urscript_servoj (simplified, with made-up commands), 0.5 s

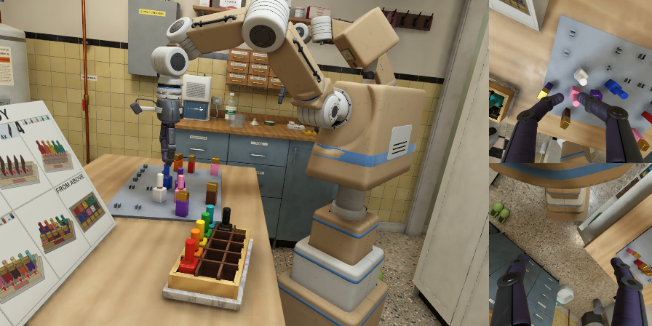R joints 162 -20 -115 72 -51 77 107, 280 51 1140, 0 0 -100, 0 100 0, 126, tips 0 -74 146, 0 74 147. L joints 2 130 -23 91 -67 40 -111, 237 625 994, -2 0 -100, 93 -37 -2, 20, tips 0 18 146, 0 -18 147. Torso joints 436. Base. Camera -418 1071 1223, 64 -72 -27, -73 -68 10
right: servoj([2.8315, -0.3509, -2.0046, 1.2584, -0.8815, 1.3393, 1.8605])
right: rq_move(0)
right: set_thumb([0.000, -0.074, 0.146])
right: set_index([0.000, 0.074, 0.147])
left: servoj([0.0386, 2.2769, -0.3943, 1.5963, -1.1757, 0.6939, -1.9356])
left: rq_move(215)
left: set_thumb([0.000, 0.018, 0.146])
left: set_index([0.000, -0.018, 0.147])
set_torso([0.436])
set_base([0.000, 0.000, 0.0000])

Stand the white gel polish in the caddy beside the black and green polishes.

right: servoj([2.8320, -0.3500, -2.0028, 1.2597, -0.8821, 1.3400, 1.8613])
left: servoj([-0.0884, 2.2481, -0.3047, 1.5415, -1.1287, 0.6833, -1.8892])
set_base([0.000, 0.000, 0.0001])
